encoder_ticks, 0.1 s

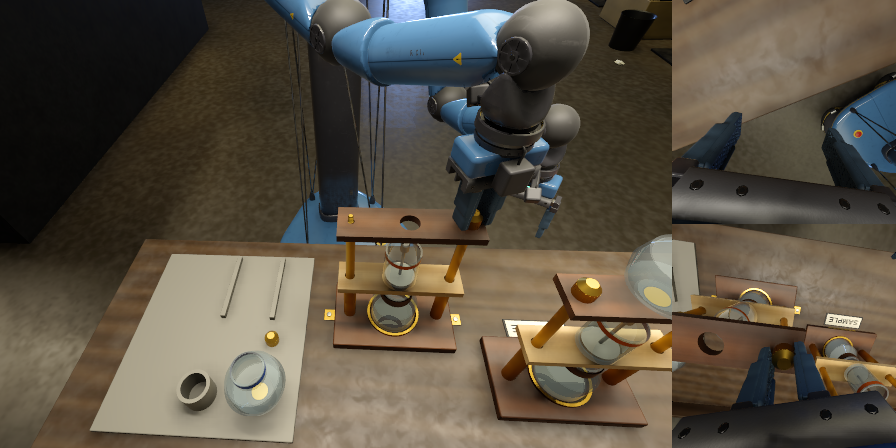R joints -26 70 39 0 -110 20, 676 77 294, -1 0 -100, -11 99 0, 25. L joints 11 15 101 1 -111 124, 521 300 79, 9 0 -100, -71 -70 -6, 94. Torso joints 621. Base. Camera 983 -155 648, -67 9 -74, 15 99 -2
1752,2844,2497,2050,801,2274,25,2177,2215,3200,2062,787,3454,94,621,0,0,2048

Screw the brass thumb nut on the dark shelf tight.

1750,2844,2496,2045,801,2586,14,2177,2215,3200,2062,787,3454,94,621,0,0,2048
